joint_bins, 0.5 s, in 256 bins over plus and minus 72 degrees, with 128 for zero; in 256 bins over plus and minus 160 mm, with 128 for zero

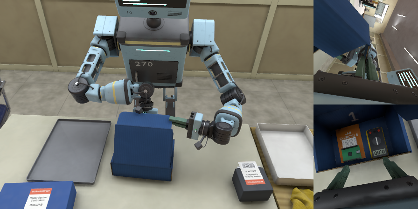R joints 95 17 -84 112 44 -99 92, 472 -19 93, 44 -2 -90, -6 -100 -1, 90. L joints 74 31 -38 76 137 -82 13, 525 102 231, -28 -96 2, 3 1 100, 6. Torso joints 401. Base. Camera 1314 71 934, -78 -3 -62, -5 100 1

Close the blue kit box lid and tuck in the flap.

128 128 128 127 128 128 128 209 128 127 130 128 118 126 92 0 127 128 128 128
